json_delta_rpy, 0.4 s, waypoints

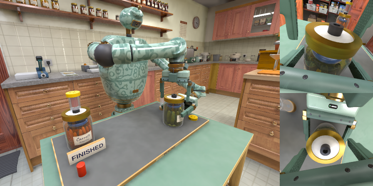R 561 -117 147, 0 1 -100, 97 26 0, 108. L 558 -121 82, -14 -96 -25, -99 15 0, 110. Base. Camera 859 -615 331, -70 66 -28, 69 72 -2

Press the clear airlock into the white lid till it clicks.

{"right": {"position": {"x": -8.2, "y": 7.3, "z": 31.1}, "rotation": {"roll": -0.5, "pitch": -0.3, "yaw": 0.4}}, "left": {"position": {"x": 7.4, "y": 50.9, "z": 11.4}, "rotation": {"roll": 0.2, "pitch": -0.2, "yaw": 2.0}}, "base": {"forward": 0.2, "left": 0.1, "turn_left": 0.0}}
